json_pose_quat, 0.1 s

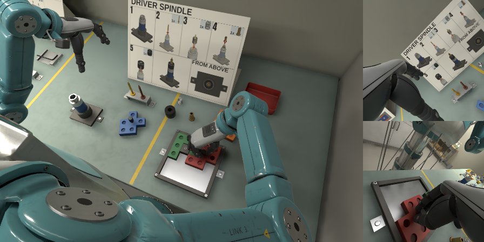R 339 -241 901, -5 0 -100, -46 89 2, 6, tips 15 35 124, 23 55 126, 6 58 125. L 418 126 1114, 0 0 -100, -100 0 0, 96, tips 15 12 123, 21 -106 124, 4 -106 125. Base. Camera 83 -338 1565, 43 27 -86, 41 -91 -8
{"right": {"position": [0.339, -0.241, 0.901], "rotation": [0.026, 0.234, -0.972, -0.004], "gripper": 0.006, "thumb": [0.015, 0.035, 0.124], "index": [0.023, 0.055, 0.126], "middle": [0.006, 0.058, 0.125]}, "left": {"position": [0.418, 0.126, 1.114], "rotation": [0.000, -0.707, 0.707, 0.000], "gripper": 0.096, "thumb": [0.015, 0.012, 0.123], "index": [0.021, -0.106, 0.124], "middle": [0.004, -0.106, 0.125]}, "base": [0.000, 0.000, 0.000]}

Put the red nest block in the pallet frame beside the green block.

{"right": {"position": [0.341, -0.242, 0.897], "rotation": [0.025, 0.235, -0.972, -0.004], "gripper": 0.000, "thumb": [0.018, 0.050, 0.119], "index": [0.022, 0.046, 0.122], "middle": [0.006, 0.052, 0.122]}}
